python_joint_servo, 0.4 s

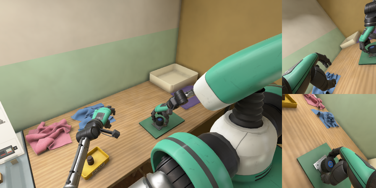R joints 101 47 -112 117 49 -50 61, 483 -80 844, -1 -3 -100, 89 45 -2, 57, tips 15 11 124, 23 82 125, 6 82 125, -10 40 66, -21 39 59. L joints 22 71 -22 116 97 -22 -28, 532 201 963, 44 -38 -81, -60 55 -58, 46, tips 15 -16 124, 24 -77 125, 6 -77 125, -10 -40 66, -22 -39 59. Torso joints 234. Base. Camera -84 403 1530, 71 -44 -55, -54 -84 -2
right.servo_j([1.761, 0.821, -1.962, 2.041, 0.859, -0.865, 1.062])
right.gripper.move(0.057)
right.move_thumb(0.015, 0.011, 0.124)
right.move_index(0.023, 0.082, 0.125)
right.move_middle(0.006, 0.082, 0.125)
right.move_ring(-0.010, 0.040, 0.066)
right.move_little(-0.021, 0.039, 0.059)
left.servo_j([0.386, 1.243, -0.376, 2.033, 1.693, -0.389, -0.488])
left.gripper.move(0.046)
left.move_thumb(0.015, -0.016, 0.124)
left.move_index(0.024, -0.077, 0.125)
left.move_middle(0.006, -0.077, 0.125)
left.move_ring(-0.010, -0.040, 0.066)
left.move_little(-0.022, -0.039, 0.059)
torso.move(0.234)
base.move(0.000, 0.000, 0.000)

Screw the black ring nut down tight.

right.servo_j([1.774, 0.839, -1.966, 1.824, 1.723, -0.610, -0.318])
right.move_thumb(0.015, 0.010, 0.124)
left.servo_j([0.388, 1.243, -0.378, 2.033, 1.689, -0.390, -0.485])
left.gripper.move(0.047)
left.move_thumb(0.015, -0.015, 0.124)
left.move_middle(0.006, -0.078, 0.125)
left.move_little(-0.021, -0.039, 0.059)
